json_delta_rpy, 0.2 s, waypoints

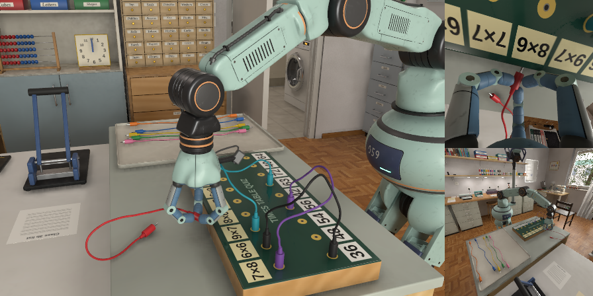R 647 207 41, 1 -1 -100, 26 97 0, 14, tips 0 -17 133, 10 8 132, -13 6 131. Base. Camera 762 819 436, -24 -90 -37, -97 26 0

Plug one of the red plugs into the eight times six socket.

{"arm": {"position": {"x": -6.1, "y": 0.6, "z": 3.0}, "rotation": {"roll": -0.1, "pitch": 0.3, "yaw": 0.0}, "grip": 0.00, "thumb": {"thumb_x": 0.0, "thumb_y": 7.2, "thumb_z": -4.6}, "index": {"index_x": -0.4, "index_y": -6.0, "index_z": -2.5}, "middle": {"middle_x": 5.0, "middle_y": -4.8, "middle_z": -3.4}}, "base": {"forward": 0.0, "left": 0.3, "turn_left": 0.0}}
